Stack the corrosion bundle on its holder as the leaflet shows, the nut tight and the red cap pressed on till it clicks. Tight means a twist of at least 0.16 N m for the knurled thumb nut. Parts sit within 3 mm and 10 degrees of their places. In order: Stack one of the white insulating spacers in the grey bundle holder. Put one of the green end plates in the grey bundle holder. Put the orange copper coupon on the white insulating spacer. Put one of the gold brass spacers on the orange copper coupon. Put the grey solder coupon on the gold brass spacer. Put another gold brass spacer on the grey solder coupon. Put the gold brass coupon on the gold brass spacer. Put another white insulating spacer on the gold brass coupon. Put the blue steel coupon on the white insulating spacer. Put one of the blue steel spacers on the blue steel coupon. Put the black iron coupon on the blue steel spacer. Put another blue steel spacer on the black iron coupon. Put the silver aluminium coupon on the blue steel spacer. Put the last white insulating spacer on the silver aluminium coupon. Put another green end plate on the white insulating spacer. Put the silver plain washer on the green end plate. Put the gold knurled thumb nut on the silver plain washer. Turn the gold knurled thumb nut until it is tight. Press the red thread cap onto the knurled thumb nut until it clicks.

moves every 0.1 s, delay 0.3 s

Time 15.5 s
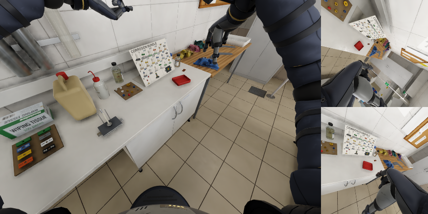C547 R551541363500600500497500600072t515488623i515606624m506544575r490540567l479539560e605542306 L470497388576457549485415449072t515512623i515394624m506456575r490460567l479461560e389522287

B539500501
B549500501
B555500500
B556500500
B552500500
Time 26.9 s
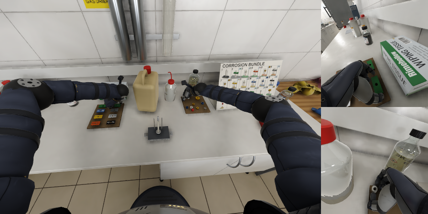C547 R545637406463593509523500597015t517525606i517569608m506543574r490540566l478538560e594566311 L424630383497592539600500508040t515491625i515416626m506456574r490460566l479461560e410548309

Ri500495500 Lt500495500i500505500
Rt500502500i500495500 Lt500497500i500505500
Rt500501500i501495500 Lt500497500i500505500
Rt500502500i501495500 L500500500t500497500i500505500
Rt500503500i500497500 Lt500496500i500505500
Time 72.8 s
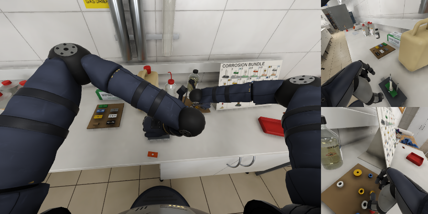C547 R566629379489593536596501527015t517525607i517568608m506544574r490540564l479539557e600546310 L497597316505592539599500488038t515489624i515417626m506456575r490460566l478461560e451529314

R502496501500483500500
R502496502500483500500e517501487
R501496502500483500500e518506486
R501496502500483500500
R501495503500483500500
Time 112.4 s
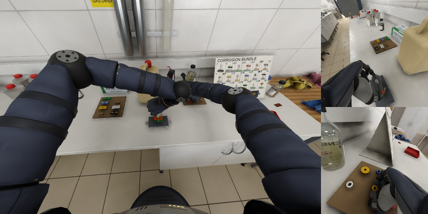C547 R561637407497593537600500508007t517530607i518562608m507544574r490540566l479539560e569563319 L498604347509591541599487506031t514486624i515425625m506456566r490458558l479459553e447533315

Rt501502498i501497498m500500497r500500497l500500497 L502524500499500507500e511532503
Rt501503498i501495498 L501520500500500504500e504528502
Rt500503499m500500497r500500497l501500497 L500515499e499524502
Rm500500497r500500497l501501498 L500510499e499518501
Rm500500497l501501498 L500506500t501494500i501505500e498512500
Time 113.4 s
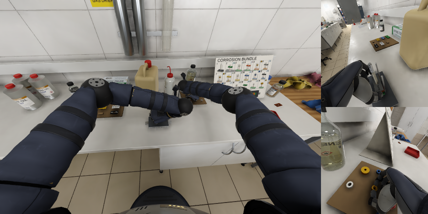C547 R561637407497593537600500508005t518532607i518560608m507544567r490541560l479540554e569563319 L498621347498591540600500506031t514486625i515424626m506456566r490458558l479459553e453553317

Lt500503500i500494500m500501504r500501503l500501502
Rr499501499 Lt500501500m500500506r500502503l501502503
Lt501499500m500500506r500502504
Lt501499500m500500504r500501503l500501502
Lm500500503l500500502
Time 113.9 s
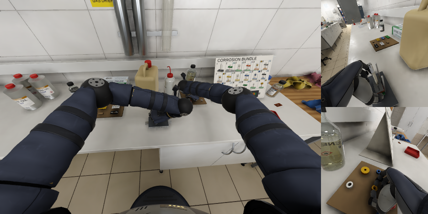C547 R561637407497593537600500508005t518532607i518560608m507545566r490541559l479541553e569563319 L498621347498591541600500506038t514491625i515418626m506456568r490459560l479460554e453553317

Lr500500502
Lm500500501l500500502
Lr500500502
Lr500499501
R500499500 L500500498r500499501l500499501
R500496500 L500499492e497506500
R499491499 L500498485e495508500
R495482494 L495497478e494498501
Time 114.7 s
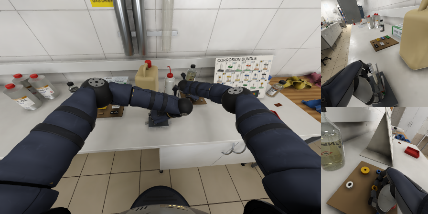C547 R561637407497593537600500508005t518532607i518560608m507545566r490542558l479541553e569563319 L498621347498591541600500506038t515490625i515417626m506456574r490460565l478462559e453553317

R490474488e513478500 L487496474e491485501
R484470479 L474497479
R477467472 L461498488e478460498
R472471466 L451501499e471458496
R471470465 L448499508e462474494
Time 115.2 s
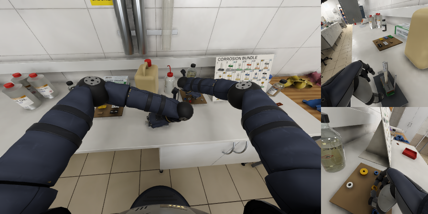C547 R559629404497593537600500508005t518532607i518560608m507545566r490542558l479541553e573556319 L496619338498591541600500506038t515490625i515417626m506456574r490460566l478461560e450551317

R471473465 L448500513e458489493
R469475464 L449501517e456490490
R469475464 L450500519
R469476463 L451500519500499501500e457499486
R468477463 L451500520e459502485
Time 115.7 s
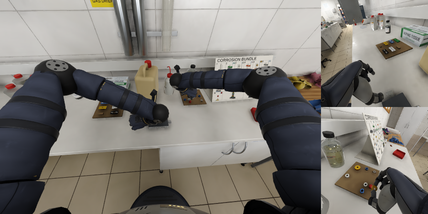C547 R545614387497592538600500508005t518532607i518560608m507545566r490542558l479541553e578543318 L471620339498591541600500506038t515490625i515417626m506456574r490460566l478461560e431538315

R466479463e480480500 L451501521
R464481464e475476499 L451501522
R463483464e473482499 L452501522
R461486465e470488500 L453501523e469509481
R460491467e464485497 L453502523e470514482
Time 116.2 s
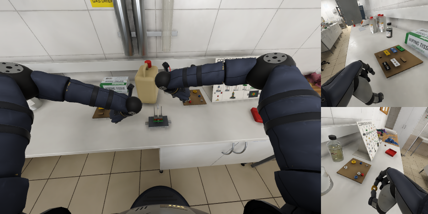C547 R528601367497592538600500508005t518532607i518560608m507545566r490542558l479541553e573533317 L444620350497591540600500507038t515490625i515417626m506456574r490460566l478461560e409537307

R462497473e463488497 L452504523500499500500e473517482
R467501479e469497498 L454505523e479514485
R476503486e478505500 L460507520
R485504492e488508501 L468508518
R494502497e495508502 L480508513
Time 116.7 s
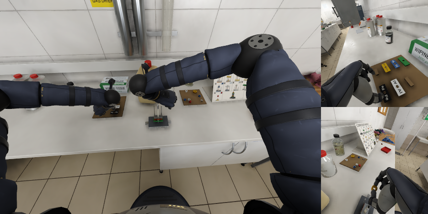C547 R506595348498592538600499508005t518532607i518560608m507545566r490542558l479541553e553525316 L415622363497592540600500508038t515490625i515417626m506456574r490460566l478461560e392543296

R499501499 L489508508
L496505504
hold
hold
hold
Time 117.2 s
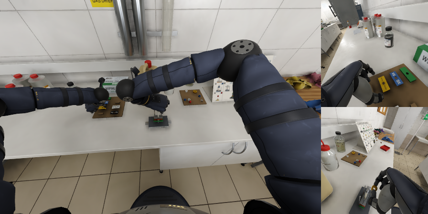C547 R500597344498593538600500508005t518532607i518560608m507545566r490542558l479541553e549528317 L403626370497592540600500508038t515490625i515417626m506456574r490460566l478461560e390545295

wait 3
R499499504 L500503504
R498499509e500508502 L500506509
R498501510e501511503 L500508510
R499503508e501511503 L500509509
R499503505 L500508505
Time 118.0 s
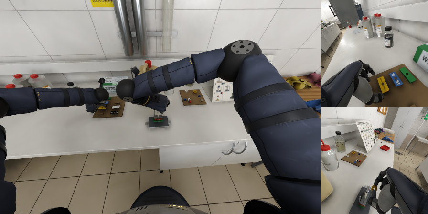C547 R500596345497593538600500508005t518532607i518560608m507545566r490542558l479541553e549528317 L402627371497591540600500508038t515490625i515417626m506456574r490460566l478461560e390546296

R499502502 L500508502
R499503500 L500506501
R500504500 L500504500t500496500i500504500
R500505500 L500502500i500505500
R500506500 Lt500496500
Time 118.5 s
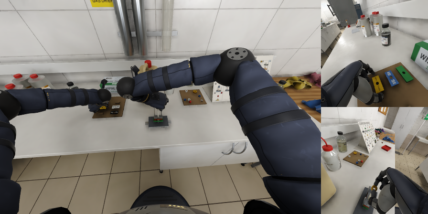C547 R499597349497593537600500508005t518532607i518560608m507545566r490542558l479541553e549532318 L402632375497591540600500508038t515490625i515417626m506456574r490460566l478461560e394549298

R500507500 Lt500496500i501505500
R500509500e502513503 Li501505500
R500514499 Lt500501500i500501500
R501520500e501519503 Lt500496499i500504499m500500499r500500499l501500499
R500525500e501525503 Lt500493499i500506499m500500497r500500497l501500497
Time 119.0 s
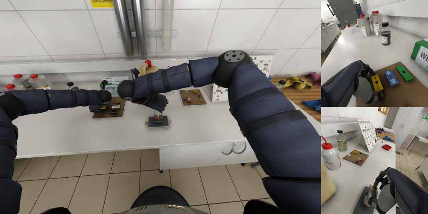C547 R499600349497593537600500508005t518532607i518560608m507545566r490542558l479541553e548534318 L402632375497591540600500508031t515486625i515422626m506456574r490460566l478461560e394549298

R500528500e500525502 Lt501492499i501507499
R500528499e500526502 Lm500500497r500500497l500500497
R500525499e501528501 Lm500500497r500500497
R501521500e501522500 Lm500500497r500500497l500500498
R500517500e502519499 Lm500500497l500499498
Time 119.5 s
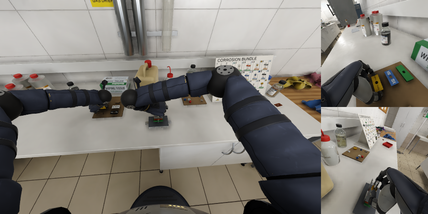C547 R499613349497593537600500508005t518532607i518560608m507545566r490542558l479541553e549548320 L402632375497591540600500508030t515485624i515424625m506456571r490460563l479461557e394549298

R500509500 Lm500500497r500499498l500499498
R500507499t499501499
Rt500501500i500499500
R500500500t500499500i500501500 Lr499499499l500499499
Rt500497501i500502500
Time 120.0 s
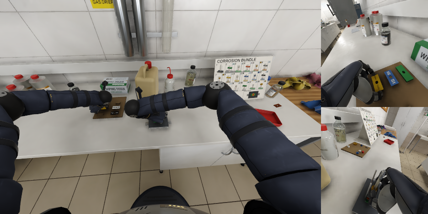C547 R499624349497593537600500508005t518532607i518560608m507545566r490542558l479541553e549558320 L402634375497591540600500508030t516485624i515424625m506456567r490460560l479460554e394550299

Rt500496500i500503500
Rt500495500i500504499
Rt500496499i499507499m500499504r500500502l500498502
Rm500499505r500500504l500499504
Ri499503500m500500506l500499503
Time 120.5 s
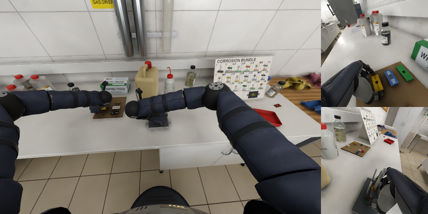C547 R499625349497593538600500508009t518529607i518562608m507545566r490542558l479541553e549558320 L402634375497591540600500508030t516485624i515424625m506456566r490458558l478459553e394550299

Rm500500504r500500503
Rt499500500m500500503r500500502l500500502
Rr500500502
Rr500500502
Rl501500502
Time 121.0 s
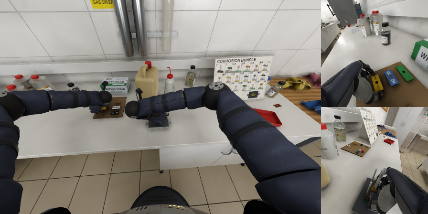C547 R499624349497593538600500508016t518525606i517569608m507544572r490542562l478540556e549558320 L402634375497591540600500508030t516485624i515424625m506456566r490458558l478459553e394550299

Rr500499501
R500500499 L501499500
R501499492r500499501 L501495500
R503497485l500499500e502489502 L502490499
R511497483500499501500 L507483495
R520497486500497500500e516479502 L515478489e497496498
R534499497499494500500e529477501 L528475483e500483499
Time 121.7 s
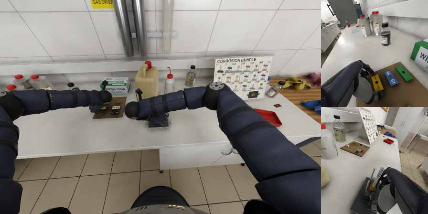C547 R499624346497593537600500508016t517525606i517569608m507544574r490541566l479540559e549558320 L402632375497591540600500508030t516485624i515424625m506456566r490458558l478459553e394550299

R545501508499491500500 L538478477
R551503517499488500500 L543480475
R552503523500486500500 L545482474
R550503526500485500500e559492487 L545485473
R548503528500484500500e557495483 L545486472
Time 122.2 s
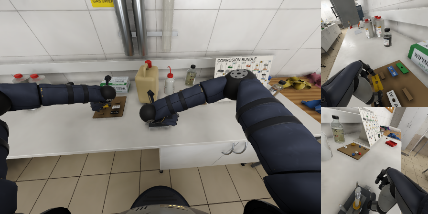C547 R516622345493593537598500519016t517525606i517569608m507544574r490540566l478539559e562547321 L416620367497591541600500508030t516485624i515424625m506456566r490458558l478459553e393543297

R546503532500484500500 L545486472
R543502536500484500500 L546486473
R538502541501484500500 L547488474e531486516
R534502545501484500500 L548487476e539477516
R528503549500485500500 L549486478e547471514
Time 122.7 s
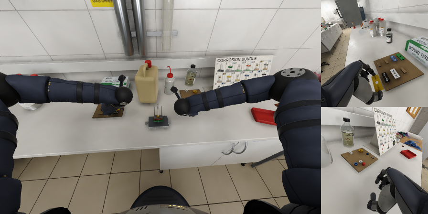C547 R541624361482593532588501547016t517525606i517569608m507544574r490540566l478539559e592543313 L440611352497591541600500508030t516485624i515424625m506456566r490458558l478459553e400539302

R522504551500487500500 L549486480e551468510
R517506546501490500500 L550486485e550477508
R511509538501493500500e493514506 L551486489e547489507
R505512526e494519505 L551485494
R500512515e494515504 L550484500
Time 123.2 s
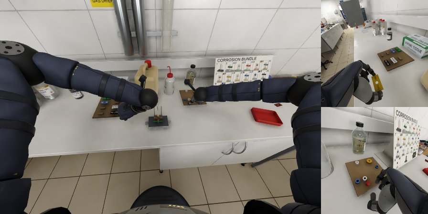C547 R557626386474593526572501569016t517525606i517569608m507544574r490540566l478539559e603543307 L466603340496591541600500508030t516485624i515424625m506456566r490458558l478459553e422527310

R498507506501500500500e495509503 L545486505e536506504
R498502502 L538489507e529509503
L526492508e520511503
L516495506e510512503
L507498503e504508502
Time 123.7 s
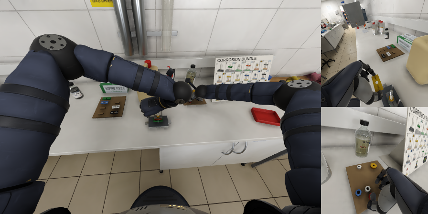C547 R559631395473593526569500573016t517525606i517569608m507544574r490540566l478539559e600550309 L492596340496592540600500508030t516485624i515424625m506456566r490458558l478459553e446524313

L502499501e500503501
hold
hold
hold
hold
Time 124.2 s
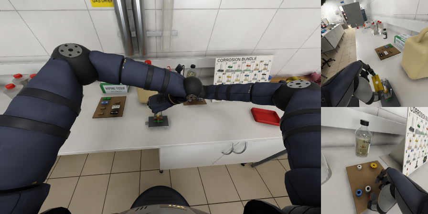C547 R559631395473593526569500573016t517525606i517569608m507544574r490540566l478539559e600550309 L499594342497591540600500508030t516485624i515424625m506456566r490458558l478459553e452529314

hold
L499500506501500497500
L499500512501500494500e492495499
L499501512501500492500e491492498
L499501509500500493500e491492498
L499501506500500494500
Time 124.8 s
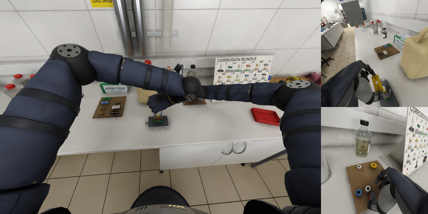C547 R559631395473593526569500573016t517525606i517569608m507544574r490540566l478539559e600550310 L498594344499591541600497508030t516485624i515424625m506456566r490458558l478459553e451529314

L500501503500500496500
L500501501500500498500
hold
hold
L500500499
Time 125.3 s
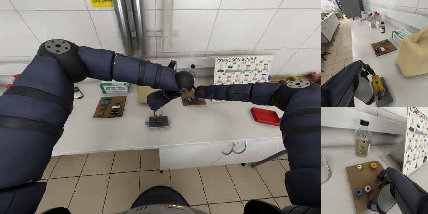C547 R559631395473593526569500573016t517525606i517569608m507544574r490540566l478539559e600550310 L499595347509591541599487508030t516485624i515424625m506456566r490458558l478459553e447527314

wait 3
R496501504
R493503508 L500501500
R492506508 L499503500
R494508506500500501500 L499504500
R496510503 L500505500
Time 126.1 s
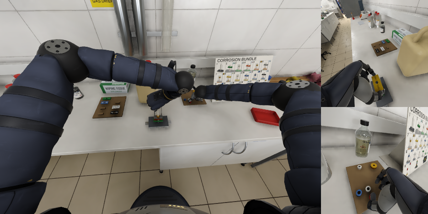C547 R558632396473593526569500572016t517525606i517569608m507544574r490540566l478539559e599550310 L499595347509591541599486508030t516485624i515424625m506456566r490458558l478459553e447527314

R499509501 L501505499
R500508500 L500507499
R500506500t501504500i501496500 L499509500
Rt501505500i501495500 L499512500
Ri500495500 L500513499
